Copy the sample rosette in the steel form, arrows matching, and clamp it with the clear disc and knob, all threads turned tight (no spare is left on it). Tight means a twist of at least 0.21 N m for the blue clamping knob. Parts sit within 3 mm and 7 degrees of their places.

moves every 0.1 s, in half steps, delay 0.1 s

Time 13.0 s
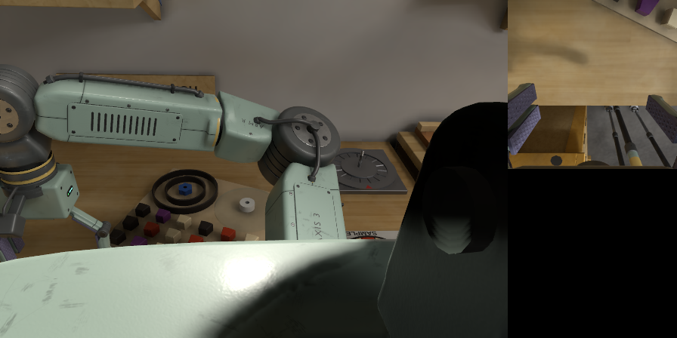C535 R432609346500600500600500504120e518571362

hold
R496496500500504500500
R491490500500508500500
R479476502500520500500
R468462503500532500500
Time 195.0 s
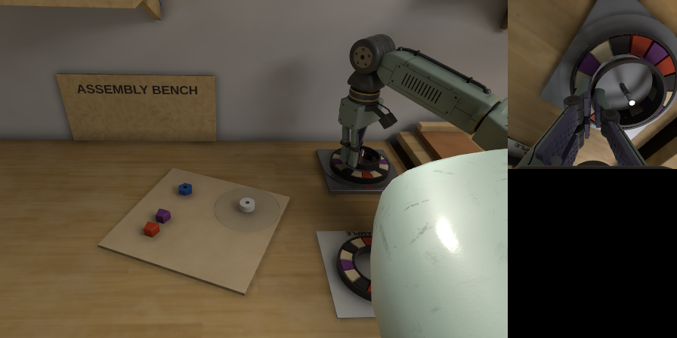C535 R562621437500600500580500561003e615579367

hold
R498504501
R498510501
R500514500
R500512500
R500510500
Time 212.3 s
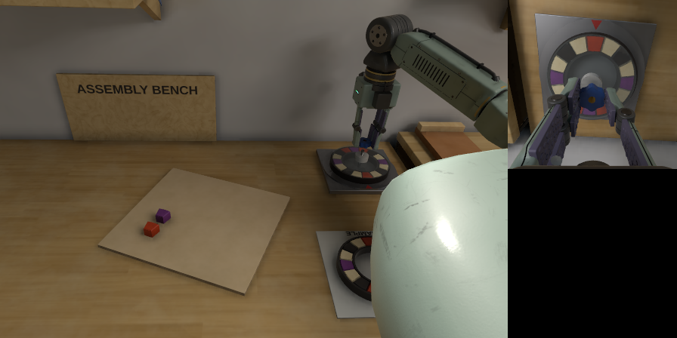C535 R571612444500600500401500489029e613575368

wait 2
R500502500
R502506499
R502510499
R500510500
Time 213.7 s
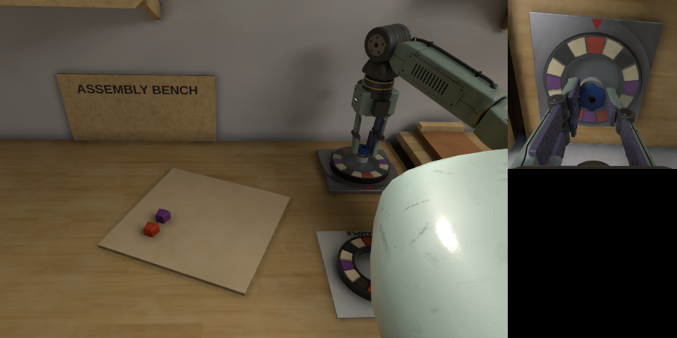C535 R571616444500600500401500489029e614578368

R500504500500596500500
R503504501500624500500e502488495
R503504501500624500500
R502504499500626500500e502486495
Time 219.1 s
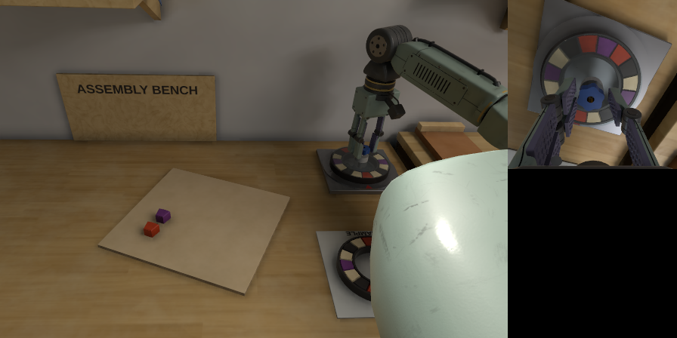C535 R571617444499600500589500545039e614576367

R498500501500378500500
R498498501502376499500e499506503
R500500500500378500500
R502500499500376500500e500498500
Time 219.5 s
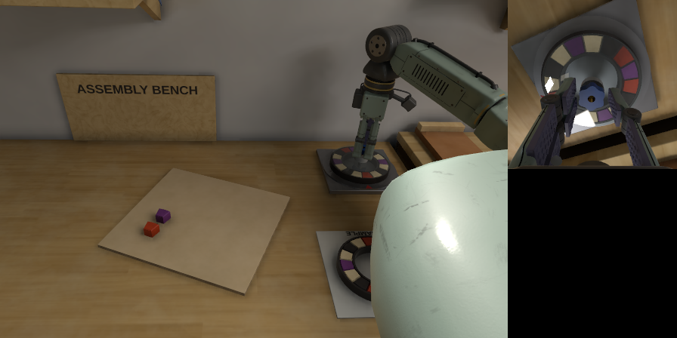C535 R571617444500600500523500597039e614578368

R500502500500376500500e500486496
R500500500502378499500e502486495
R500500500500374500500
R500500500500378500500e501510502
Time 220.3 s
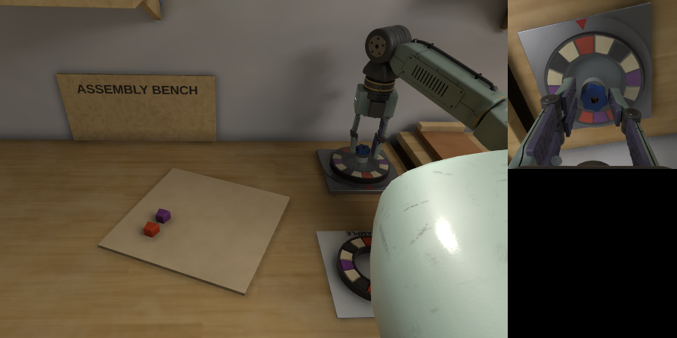C535 R571617444500600500400500506039e614579368

hold
hold
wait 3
R499500498
hold
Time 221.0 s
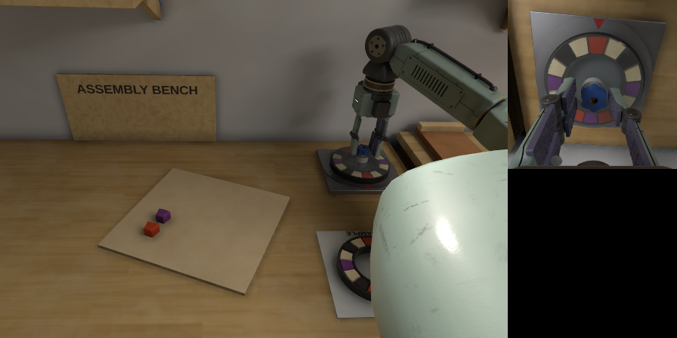C535 R571617444500600500401500489039e614579368

hold
hold
R498500501500500500461
hold
R500500500
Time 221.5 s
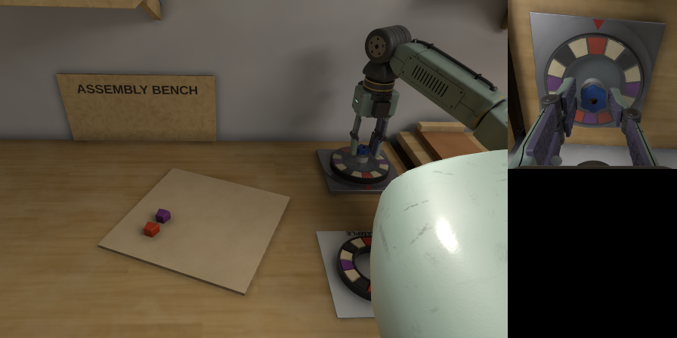C535 R571617444500600500401500489038e614580368

hold
hold
hold
R503500501500518500500
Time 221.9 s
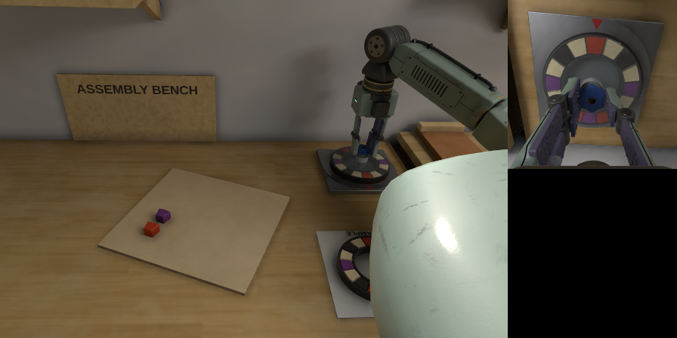C535 R571617444500600500401500489029e614580368

R503500501500562500500e501494497
R503500501500604500500
R503500501500622500500e499486498
R503500501500622500500
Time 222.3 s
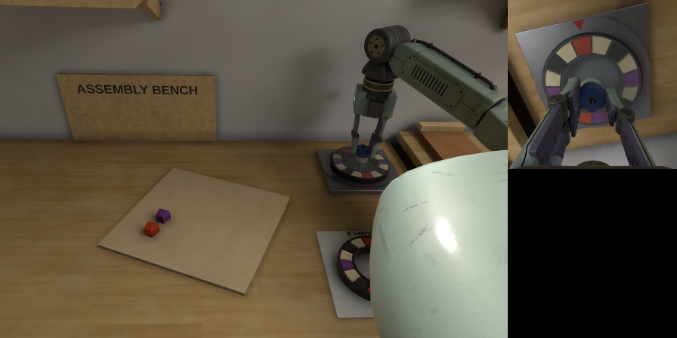C535 R570617444500600500404500527029e614579368

R504500500500624500500e504490494
R504500500500626500500
R504500498500628500500e502486495
R504500498500628500500
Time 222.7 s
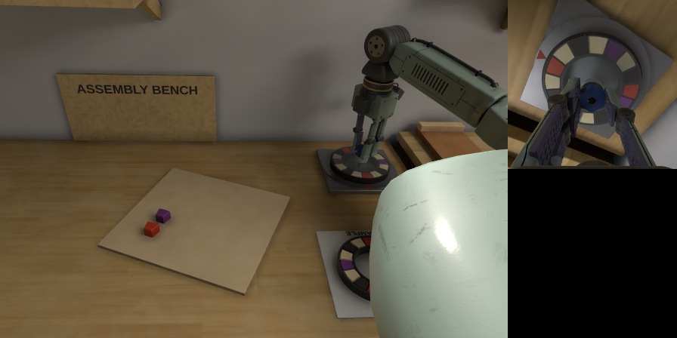C535 R570617444500600500457500590029e614577368

R504500498500624500500e500482496
R504500498500624500500
R504500498498624501500e499482494
R504500498497626499500
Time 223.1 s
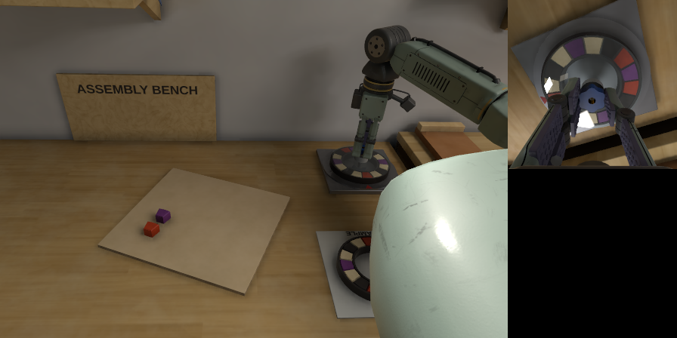C535 R571617444500600501542500591029e614574367

R504500498497626499500e497482495
R503500496499626498500
R503500496500628500500e499480494
R501500497498626501500
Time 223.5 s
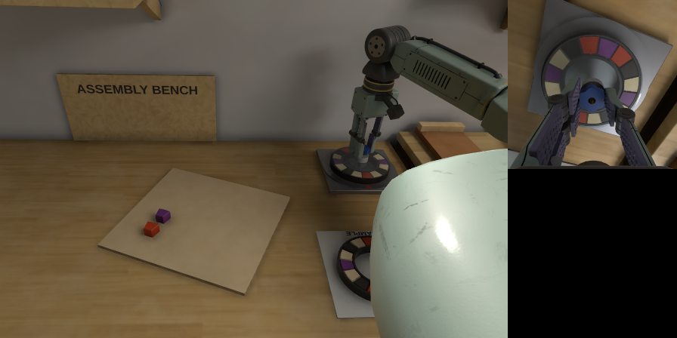C535 R571617444500600501599500514029e614570365

R501500497498624501500e495478494
R501500497498626501500
R501500497498626501500e495476494
R502500499498624501500e498496501
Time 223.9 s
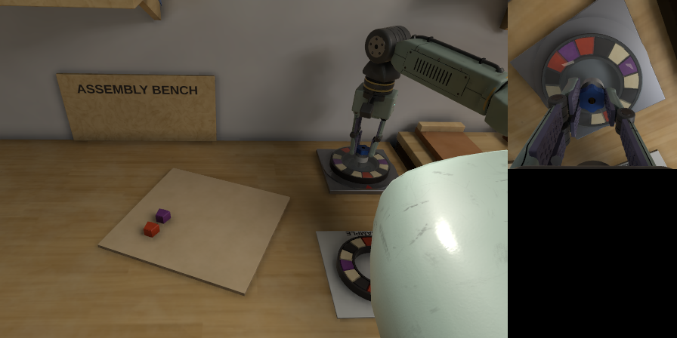C535 R571617444500600500582500442029e613567364

R502500499500624500500
R500500500500624500500
R500500500500626500500e500500500
R500500500500606500500
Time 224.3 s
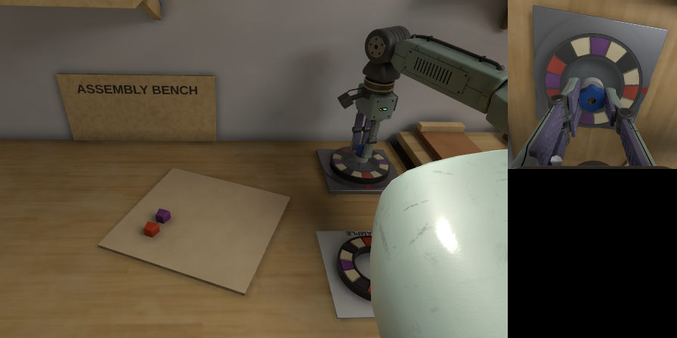C535 R571617444500600500508500400029e613566364

R500500500498562501500
hold
hold
R503500501500500500510
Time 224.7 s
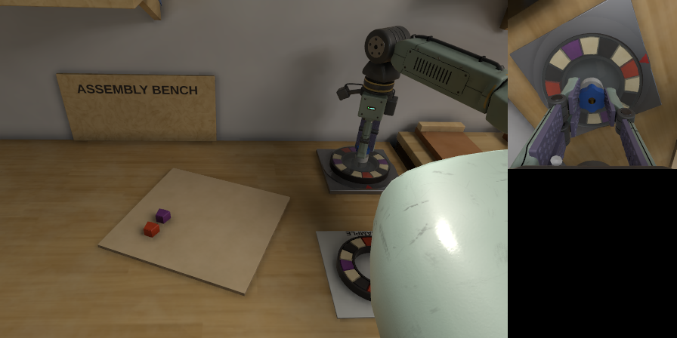C535 R571617444500600500460500408029e613566364

hold
hold
hold
R497500499498496501500
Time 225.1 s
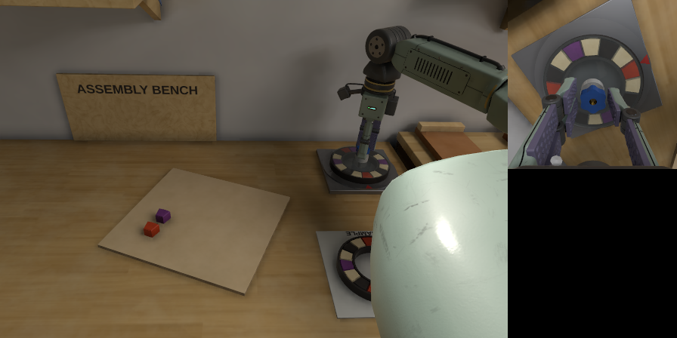C535 R571617444500600500460500409039e613566364

R497500499500460500500
R500500500500414500500
R500500500500386500500e505522506
R500500500500376500500
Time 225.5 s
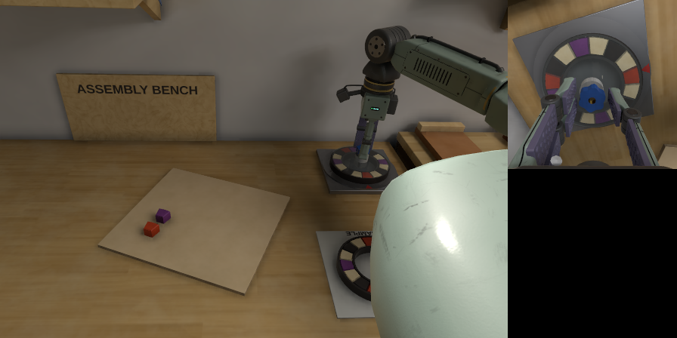C535 R571617444500600500486500401039e613568365

R500500500500376500500e501516506
R500500500500378500500
R500500500500376500500e502514504
R500502500500378500500
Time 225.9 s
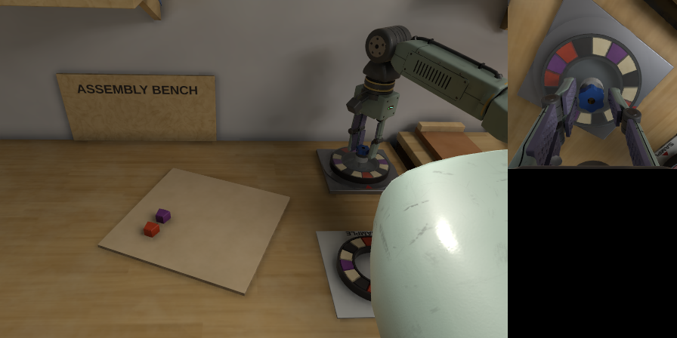C535 R571617444500600500567500426039e614572366

R500500500500378500500e500512504
R498502501500376500500
R500500500502376499500e503510501
R500500500500374500500
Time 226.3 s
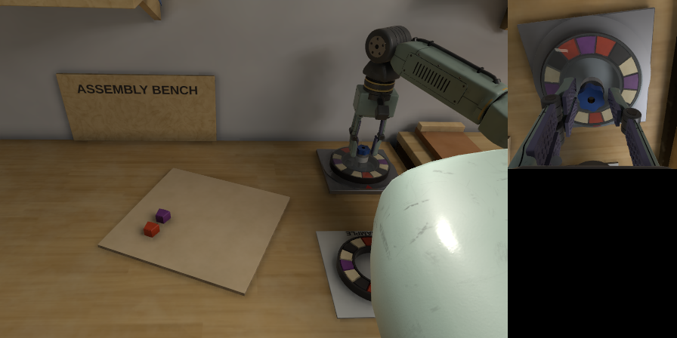C535 R571617444500600500600500503039e614575367

R500498500500376500500e501510502
R498500501500378500500
R500500500500376500500e502508499
R500502500500376500500
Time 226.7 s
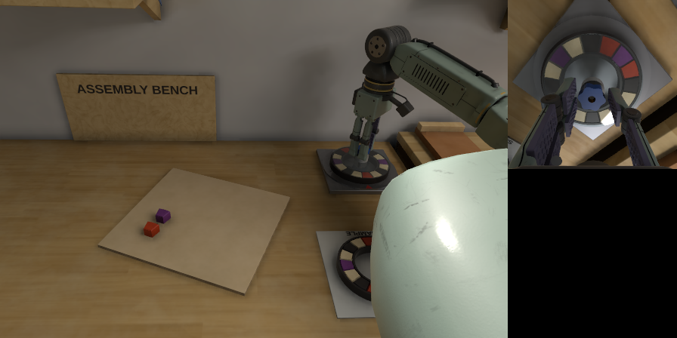C535 R571617444500600500561500579039e614577368

R500500500500376500500e499508503
R500500500500376500500e500500500
R500498500500376500500e501482493
R500500500500378500500
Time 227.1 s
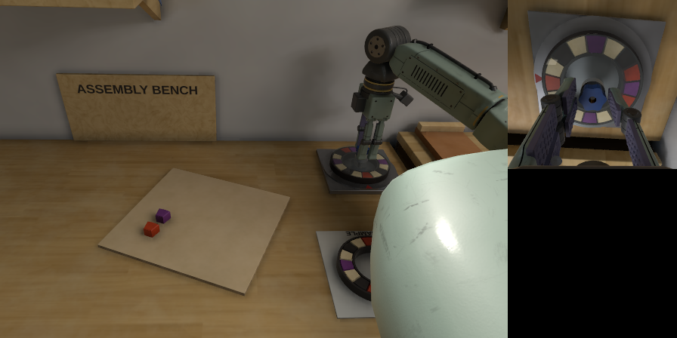C535 R571617444500600500479500598039e614579368

R500500500500376500500e503502496
R500502500501374502500
R500500500500376500500e502506499
R500500500500380500500
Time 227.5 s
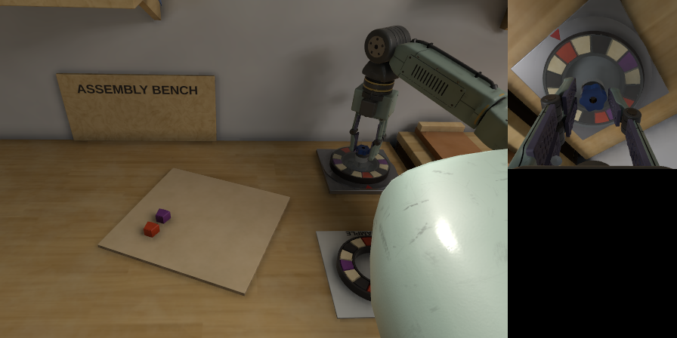C535 R571617444500600500412500547039e614578368

R500498500500414500500
R500500500500462500500
hold
hold
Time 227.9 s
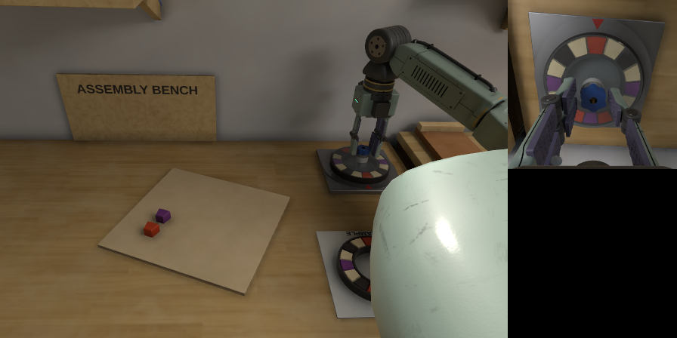C535 R571617444500600500401500489039e614580368

R500502500500500500461
hold
hold
hold
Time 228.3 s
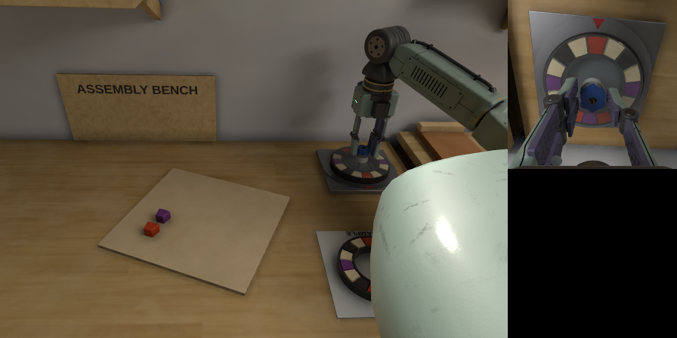C535 R571617444500600500401500489032e614580368

hold
hold
R502500499500504500500
R502500499500540500500e501492497
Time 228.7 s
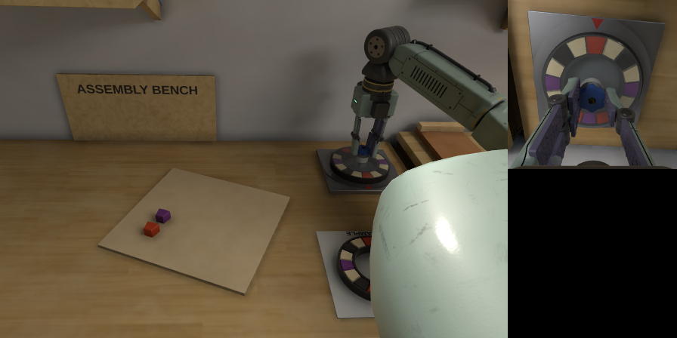C535 R571618444500600500401500489029e614580368

R503500501500586500500
R503500501500616500500e502488495
R502500499500624500500
R502500499500626500500e502486495
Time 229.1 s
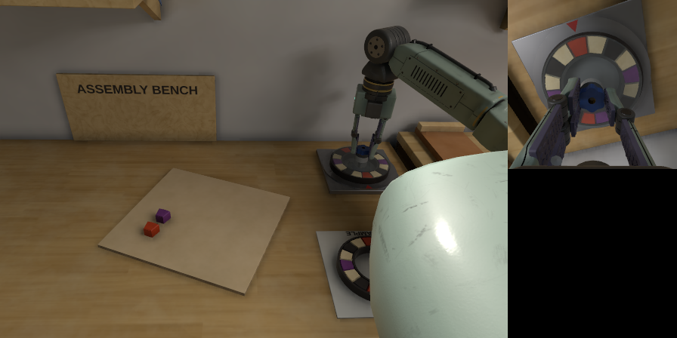C535 R571618444500600500407500536029e614579368

R504500498500624500500
R504500498500624500500e501488497
R504500498500626500500
R504500498500626500500e500484496
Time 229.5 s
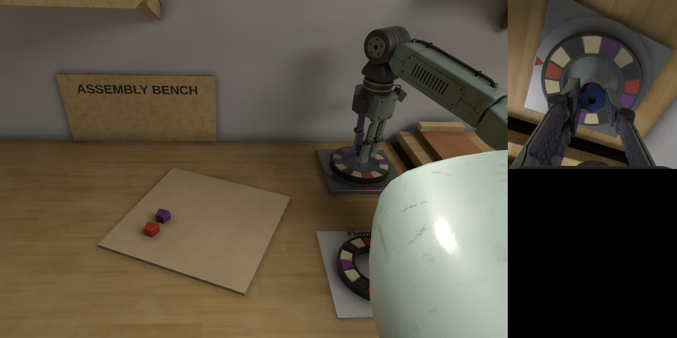C535 R571618444500600500468500595029e614577367

R504500498500624500500
R504500498500626500500e500484496
R502500499498624501500e499482494
R501500497498624501500
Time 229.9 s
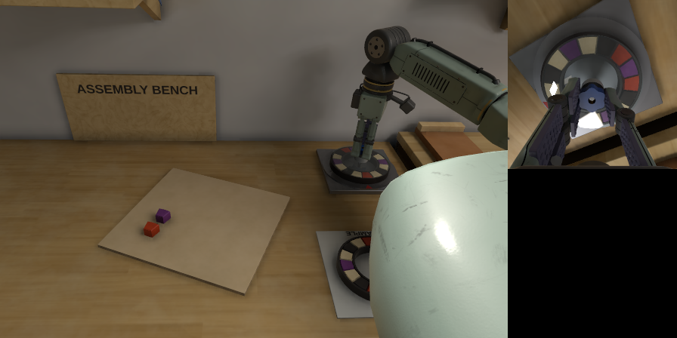C535 R571618444500600500552500585029e614574367

R501500497500624500500e498484496
R501500497498626501500e497480495
R502500499498626501500
R502500499498624501500e495480496
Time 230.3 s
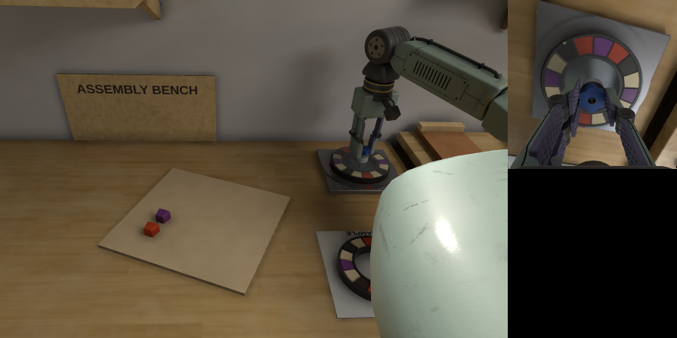C535 R571618444500600501599500515029e614570365

R502500499498624501500
R502500499500622500500e495478494
R502500499500624500500
R502500499500626500500e500500500
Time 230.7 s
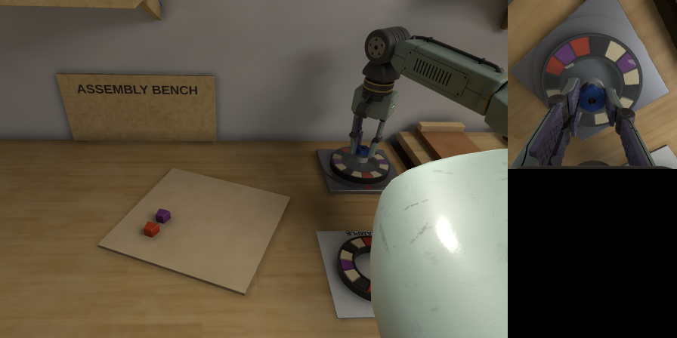C535 R571618444500600500575500434029e613567364

R500500500500622500500
R500500500500622500500
R502500499500622500500e501502502
R502500499498586501500
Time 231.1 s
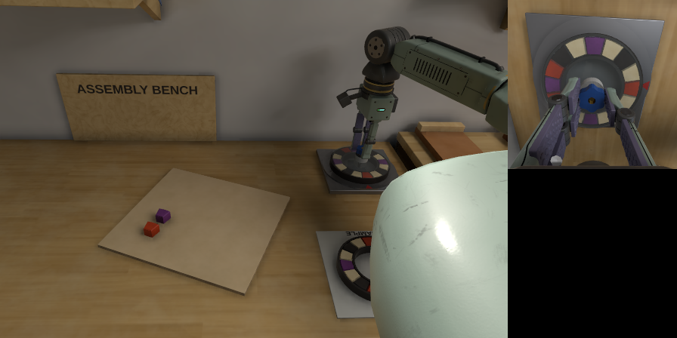C535 R571618444500600500497500400029e613566364

R502500499498540501500
hold
hold
R502500499500498500510
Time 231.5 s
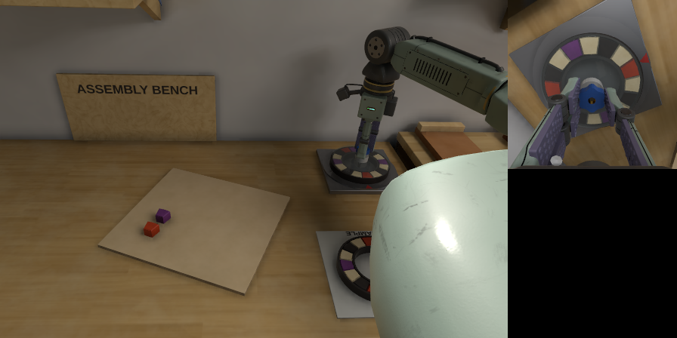C535 R571618444500600500459500409029e613567364

hold
hold
hold
R498500501500498500500
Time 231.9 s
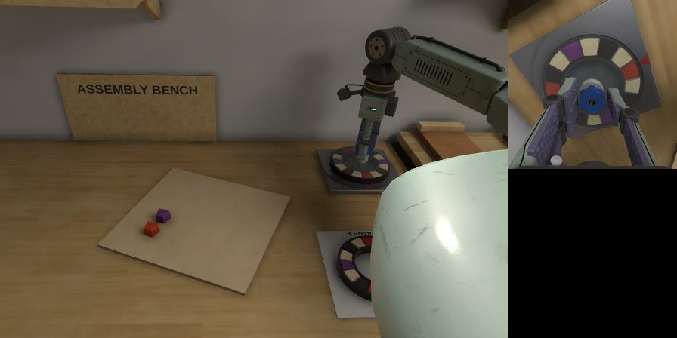C535 R571618444500600500460500408039e613567364

R498500501500462500500
R500500500500414500500e503514505
R500500500500386500500
R500500500500378500500e503518505
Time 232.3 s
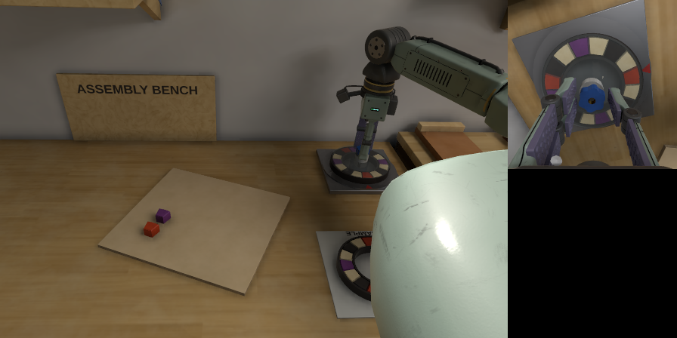C535 R571618444500600500487500401039e613568365

R500500500500376500500
R500500500500376500500e501514506
R500500500500374500500
R500500500500374500500e500512504
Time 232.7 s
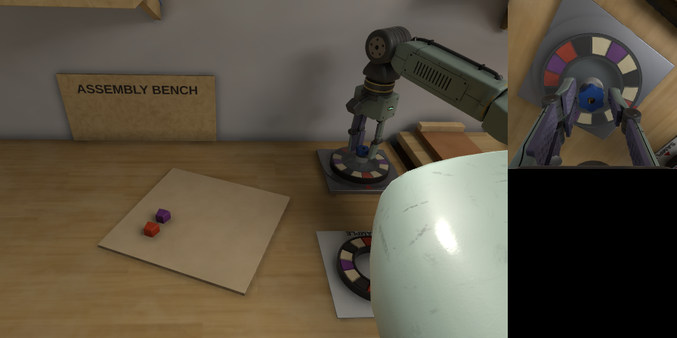C535 R571618444499600500567500425039e614572366

R500500500500374500500
R500500500502374499500e500510504
R500500500502378499500
R500500500500376500500e500512504
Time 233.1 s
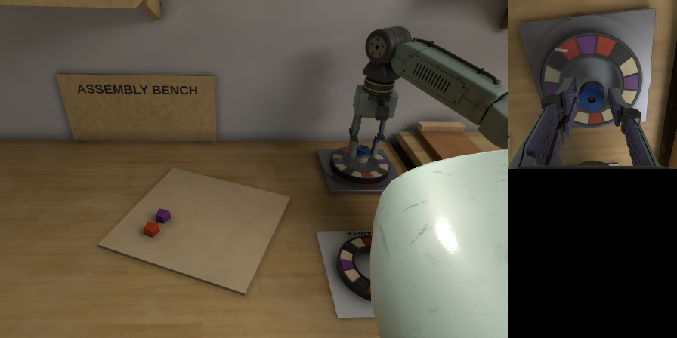C535 R571618444500600500600500504039e614575367

R498500501500378500500
R500500500500376500500e498510505
R500500500500376500500
R500500500500378500500e499508503
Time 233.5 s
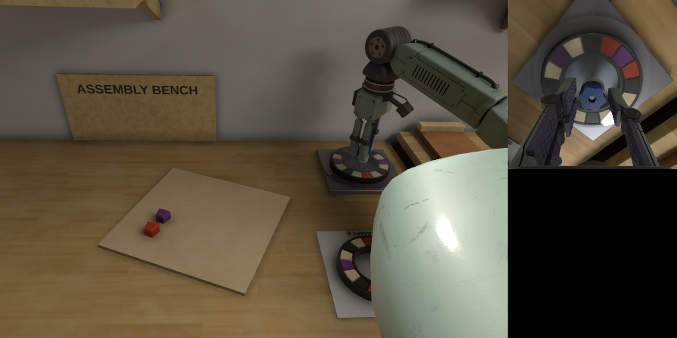C535 R571618444500600500561500579039e615578368

R500502500500376500500
R500500500500378500500e501496497
R500500500500378500500e498482496
R500498500502376499500
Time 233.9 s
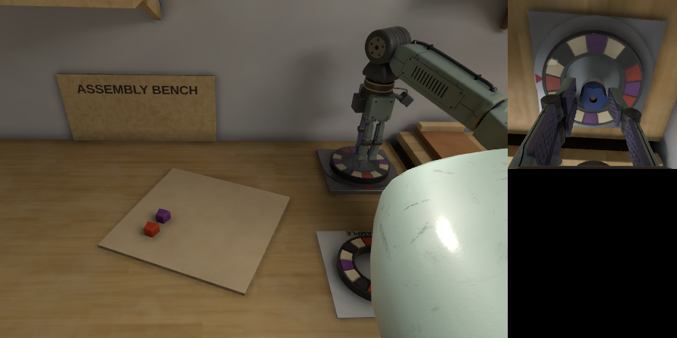C535 R571618444500600500479500598039e614579368

R500500500501376502500e502502499
R500502500501378502500
R500500500500376500500e499508503
R500500500500378500500
